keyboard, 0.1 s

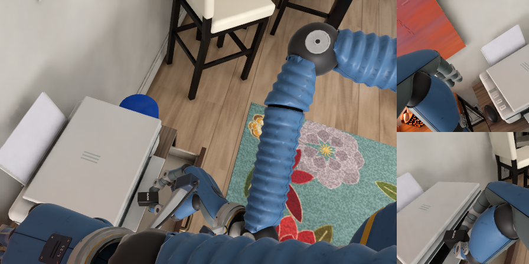R -21 839 281, -74 67 -1, -1 1 100, 8, tips 26 51 197, 29 98 199, 11 72 101, -18 69 90. L -136 589 96, 0 100 0, 96 0 -29, 154, tips 26 17 196, 37 -167 198, 7 -168 200, -22 -169 194. Camera 1701, 10 86 51, 99 -11 0

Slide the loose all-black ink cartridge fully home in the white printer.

R> a1 f11 e4 x8
